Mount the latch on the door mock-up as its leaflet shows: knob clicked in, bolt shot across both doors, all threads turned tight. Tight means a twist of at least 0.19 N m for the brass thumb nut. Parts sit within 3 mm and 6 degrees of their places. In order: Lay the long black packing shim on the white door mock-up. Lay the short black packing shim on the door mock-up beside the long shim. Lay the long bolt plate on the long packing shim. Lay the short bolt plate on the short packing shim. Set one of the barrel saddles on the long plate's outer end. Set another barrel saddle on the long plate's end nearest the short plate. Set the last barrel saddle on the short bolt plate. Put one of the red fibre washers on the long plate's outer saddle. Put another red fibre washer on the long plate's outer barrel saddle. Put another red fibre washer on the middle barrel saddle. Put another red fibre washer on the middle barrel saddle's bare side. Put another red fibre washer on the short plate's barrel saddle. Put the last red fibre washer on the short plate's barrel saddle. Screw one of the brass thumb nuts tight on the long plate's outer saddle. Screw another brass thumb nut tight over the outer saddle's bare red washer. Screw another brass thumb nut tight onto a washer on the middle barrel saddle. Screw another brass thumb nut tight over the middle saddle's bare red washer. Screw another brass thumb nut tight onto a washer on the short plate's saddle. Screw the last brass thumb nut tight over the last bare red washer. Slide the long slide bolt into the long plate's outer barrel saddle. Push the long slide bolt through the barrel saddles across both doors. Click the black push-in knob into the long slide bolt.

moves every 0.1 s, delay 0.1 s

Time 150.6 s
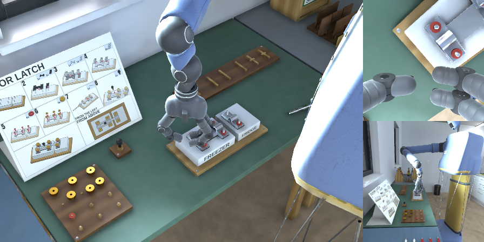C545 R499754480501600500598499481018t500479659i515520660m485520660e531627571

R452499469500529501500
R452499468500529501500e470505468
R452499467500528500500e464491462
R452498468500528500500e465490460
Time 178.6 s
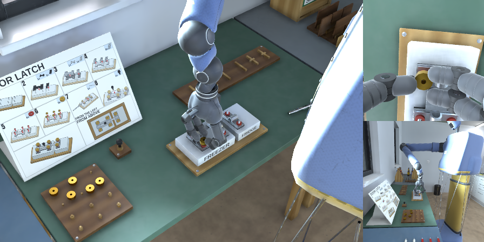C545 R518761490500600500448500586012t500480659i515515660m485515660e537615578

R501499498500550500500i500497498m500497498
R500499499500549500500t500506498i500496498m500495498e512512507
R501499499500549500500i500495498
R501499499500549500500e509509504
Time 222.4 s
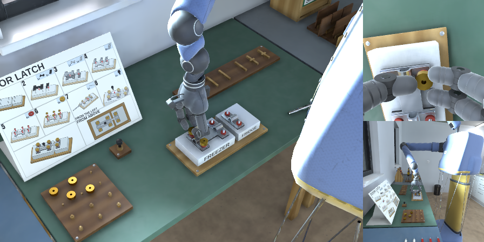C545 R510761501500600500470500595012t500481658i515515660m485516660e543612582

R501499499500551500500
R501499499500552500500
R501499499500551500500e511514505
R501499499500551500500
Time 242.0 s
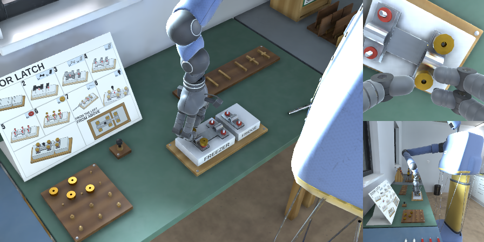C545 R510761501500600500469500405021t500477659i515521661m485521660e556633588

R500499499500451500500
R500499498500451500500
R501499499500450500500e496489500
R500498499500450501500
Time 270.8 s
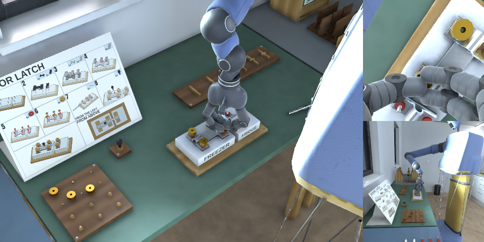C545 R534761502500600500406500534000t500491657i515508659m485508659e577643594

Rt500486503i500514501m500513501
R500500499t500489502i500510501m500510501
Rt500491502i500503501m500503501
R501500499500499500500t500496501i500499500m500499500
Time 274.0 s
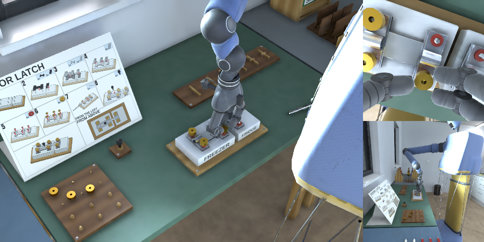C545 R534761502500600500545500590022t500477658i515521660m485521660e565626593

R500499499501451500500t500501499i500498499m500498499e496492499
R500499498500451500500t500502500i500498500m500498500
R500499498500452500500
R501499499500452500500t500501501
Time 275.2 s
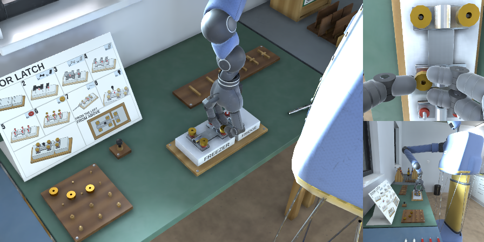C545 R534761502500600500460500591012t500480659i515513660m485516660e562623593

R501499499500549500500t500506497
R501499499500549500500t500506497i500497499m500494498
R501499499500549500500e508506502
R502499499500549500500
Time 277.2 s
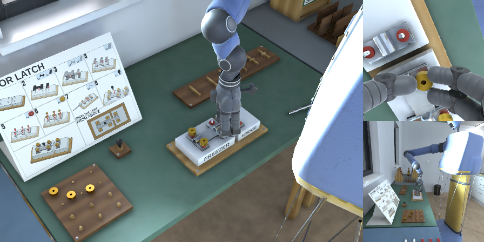C545 R534761503500600500499500400012t500480659i515513660m485516661e573637595

R500499498500548500500
R500500498500548500500e507504502
R500499499500549500500
R500499499500549500500
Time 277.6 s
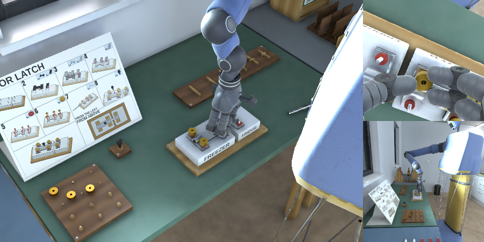C545 R534761502500600500434500425012t500481659i515514660m485516661e574639595

R500499499500549500500e509505503
R500499499500549500500
R500500499500549500500
R500499499500549500500e508505502
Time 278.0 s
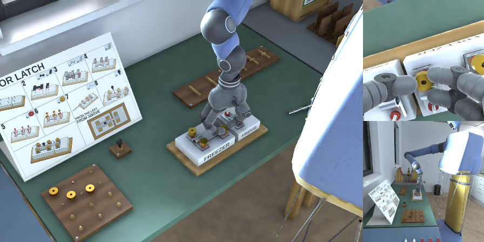C545 R534761502500600500401500486012t500481659i515514660m485516661e576642594

R500499500500541500500t500504498i500498499m500496498
R500500500500523500500t500501500i500499500m500499500
Rt500499500i500501500m500501500
Rt500497500i500503500m500503500
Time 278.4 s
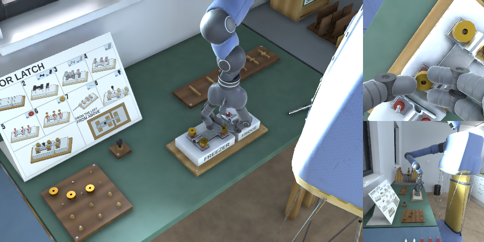C545 R534761502500600500406500533012t500480659i515513660m485516661e577643594

R501499499t500496500i500505500m500505500
Rt500496500i500505500m500505500
Rt500499500i500505500
hold
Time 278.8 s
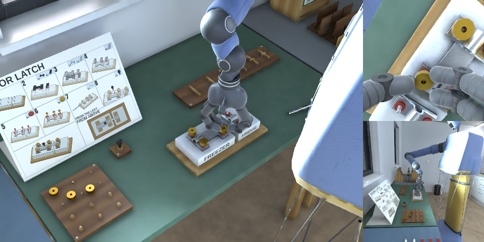C545 R534761503500600500406500533020t500476659i515518660m485520661e577643595

R500499499500499500500
R500499499500484500500m500500499e503496502
R501499499500465500500
R501499498500454500500e500494502
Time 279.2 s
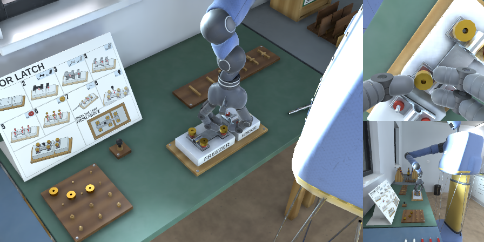C545 R534761503500600500402500518021t500477659i515520660m485521660e577642595

R501499498500452500500
R499498499500451500500
R500498499501451500500e499493502
R500499499501452500500
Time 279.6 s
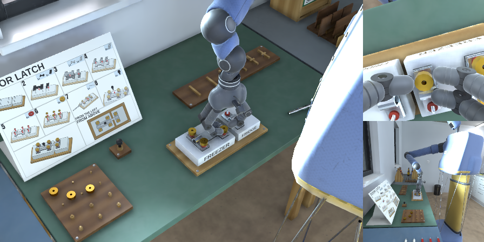C545 R534761503500600500414500449021t500477659i515521660m485521660e575640595

R500499498500452500500e499492502
R500499498500451500500
R500499499500452500500
R500499499500452500500e500493502
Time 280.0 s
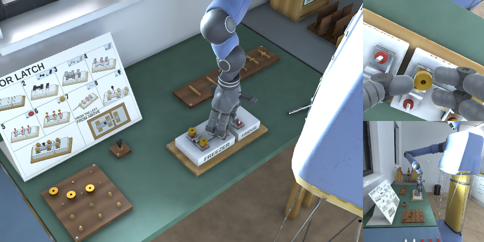C545 R534761502500600500468500405021t500477659i515521660m485521660e573637595

R500499499500451500500
R500498498500451500500
R501499498500451500500e500495501
R501499499500452501500
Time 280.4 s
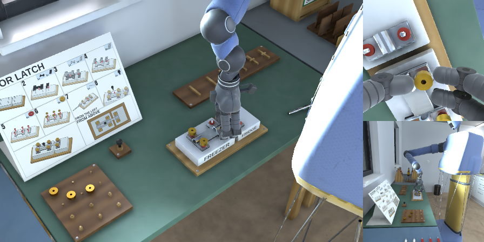C545 R534761502500600500537500407021t500477659i515521660m485521660e571635594

R500499499500452501500e500493501
R501499499501452500500
R500498498501451500500
R500498498500452500500e499493501
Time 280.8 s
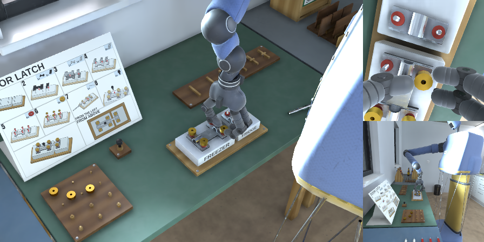C545 R534761502500600500589500454021t500477659i515521660m485521660e569632594

R500499499500452500500
R501499499500451500500
R501499499500451500500e499493500
R500499498500451500500
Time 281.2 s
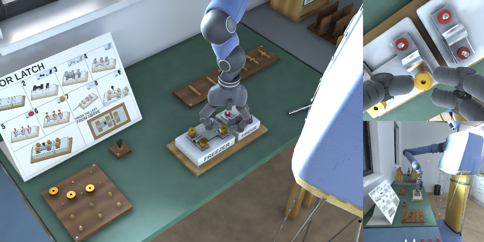C545 R534761502500600500597500523021t500477659i515521660m485521660e567629594

R500499498500452500500
R500498499500452500500e499492501
R500498499500451501500
R500499499500451501500
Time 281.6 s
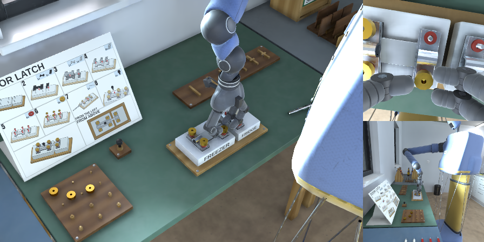C545 R534761502500600500559500581021t500477659i515521660m485521660e565626593

R501499499501452500500t500501499i500499500e497494500
R500498499501452500500t500503498i500498499m500498499
R500499498500452500500t500501499i500499500m500499500e497491500
R501499498500451500500t500503499i500498499m500498499
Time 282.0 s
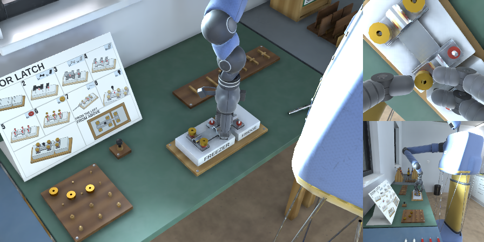C545 R534761503500600500492500600019t500478658i515520660m485520659e562624593

R500499499500451500500t500504499i500497499m500497499
R500499499500464500500t500504501i500495501m500496501
R500499499500483500500t500503501i500496501
Rt500498501i500496501m500496501
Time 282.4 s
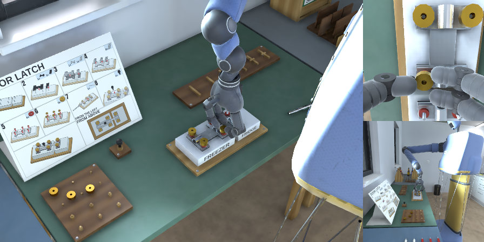C545 R534761502500600500437500578013t500481658i515516660m485517660e561622592

Ri500495500m500495500
R500499499500513500500i500500499m500495500e504500502
R501499498500532500500t500502499i500499499m500499499
R501499498500545500500t500504498i500498498m500498498
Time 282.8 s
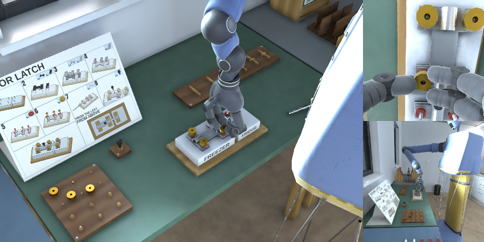C545 R534761503500600500447500585012t500479659i515514660m485514661e562622593

R501499498500548500500t500506497i500496498m500497497e509507503
R501499498500549500500t500506497m500495497
R501499498500549500500
R501499498500549500500e509507503
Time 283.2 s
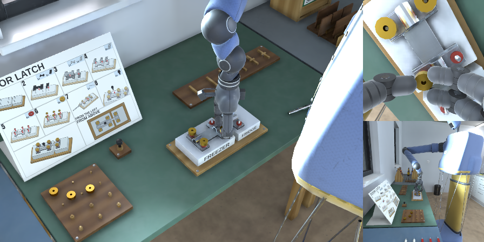C545 R534761503500600500514500599012t500480658i515514660m485515661e564626593

R501499498500548500500
R501499498500549500500
R501499498500549500500e508506503
R501499498500549500500
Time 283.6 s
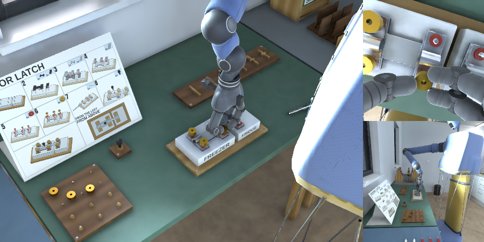C545 R534761503499600500576500565012t500480659i515514660m485515661e567628594

R501499498500548499500
R501499498500549499500e508506503
R501499498500549500500
R501499498500549500500
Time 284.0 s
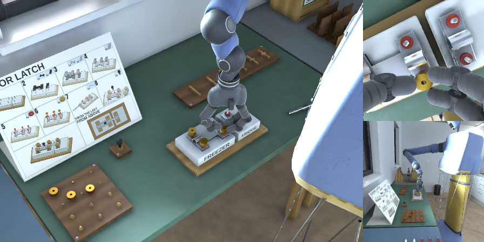C545 R534761503500600500600500500012t500480659i515514660m485515661e568631594

R501499498500548500500e508506502
R501499498500548500500
R501499498500549500500
R501499498500549500500e508506502
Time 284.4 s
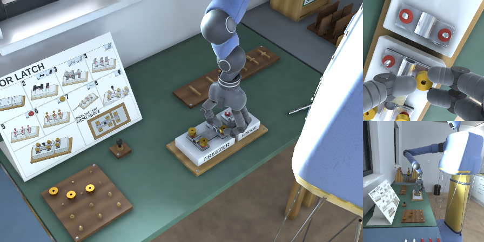C545 R534761503500600500576500435012t500480659i515514660m485515661e571634594

R501499498500549500500
R500499498500549500500
R500499498500549500500e508505503
R500499498500549500500
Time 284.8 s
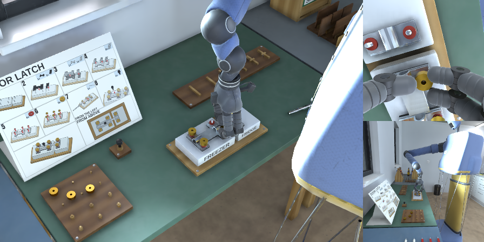C545 R534762503500600500514500401012t500480659i515514660m485515661e572636595

R500499498500548500500
R500499498500548500500e508504503
R500499498500549500500
R500499499500549500500
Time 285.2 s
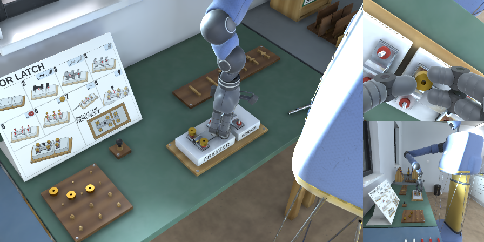C545 R534762502500600500446500416012t500480659i515514660m485515661e574639594

R500499499500548500500e510505503
R500499499500549500500
R500499499500549500500e509505502
R500499499500549500500
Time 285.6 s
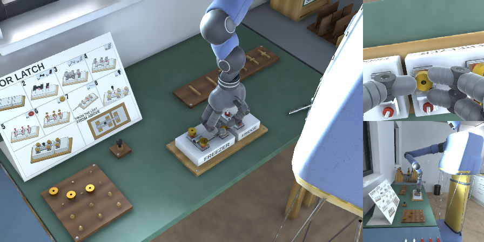C545 R534762502500600500404500471012t500480659i515514660m485515661e576641594

R501499499500548501500e508502502
R501499499500540501500t500503499i500497499m500498499
R501499499500521500500t500501500i500499500m500499500
Rt500498500i500501500m500501500
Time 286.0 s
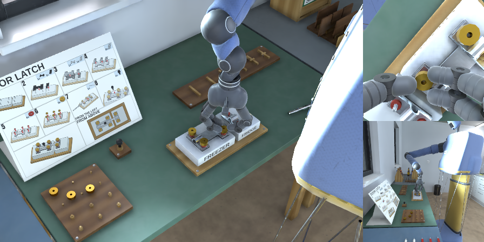C545 R534762502500600500405500532012t500480659i515514660m485515661e577642595

R501499499500501500500t500497500i500503500m500503500
Rt500495500i500505500m500505500
Rt500497500
Rt500499500i500505500m500504500
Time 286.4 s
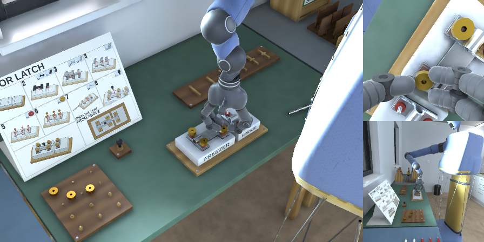C545 R534762503500600500406500534019t500477659i515517660m485519661e577642595

Rt500501500
R500498498500490500500m500501499
R500498498500471500500
R500499499501456500500
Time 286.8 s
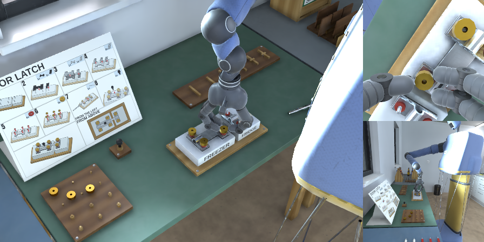C545 R534761502500600500403500524022t500477659i515521660m485521660e577642595

R500499499501451500500e498494501
R500499499500450500500
R500499498500450500500e499493502
R501499499500450500500
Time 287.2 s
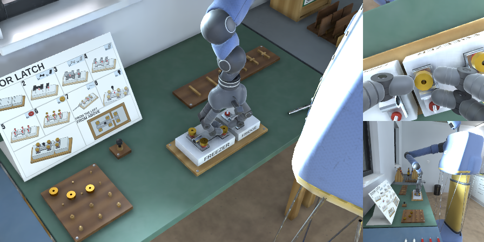C545 R534762502500600500411500454022t500477659i515521660m485521660e575640595

R500498499501451500500
R500498499501451500500e499493502
R500499498500450500500
R500499498500450500500e500493502
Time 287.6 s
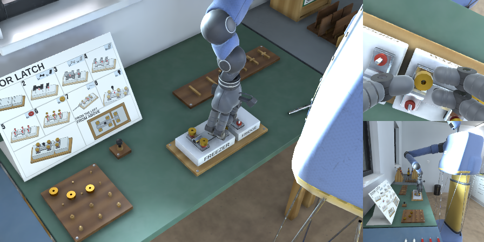C545 R534761503500600500464500407022t500477659i515521660m485521660e573638595

R500499499500450500500
R500498499500450500500e499493501
R501499499500450500500
R500499498501450500500e498494502
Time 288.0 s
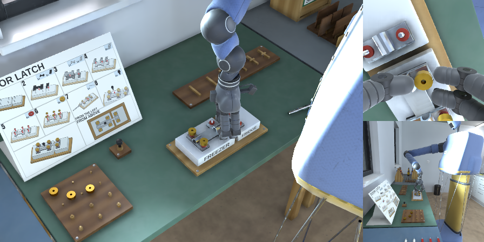C545 R534761502500600500535500407022t500477659i515521660m485521660e572635595

R500499499501450501500e498492501
R500499499500450500500
R501499499500450500500
R500498498500450500500e498492501
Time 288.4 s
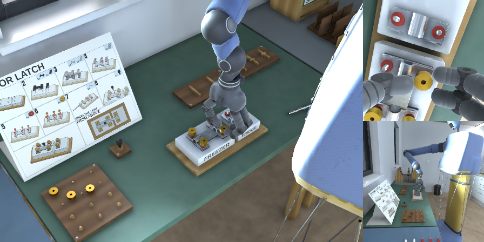C545 R534762503500600500589500454022t500477659i515521660m485521660e570633594

R501498498500450500500
R500499499501450500500
R500499498500450500500e499494501
R500499498500451500500
